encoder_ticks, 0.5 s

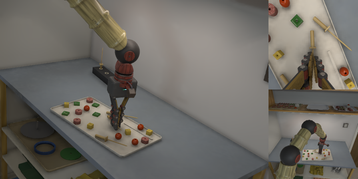R joints 10 29 28 77 5 46 -103, 667 -96 23, -1 6 -100, 100 0 -1, 2. Torso joints 29. Base. Camera 134 -1196 691, 43 81 -40, 90 -42 12
2163,2376,2371,2926,2102,2575,873,2,29,0,0,2048

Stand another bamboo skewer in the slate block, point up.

2151,2348,2347,2924,2099,2628,891,0,29,0,0,2048
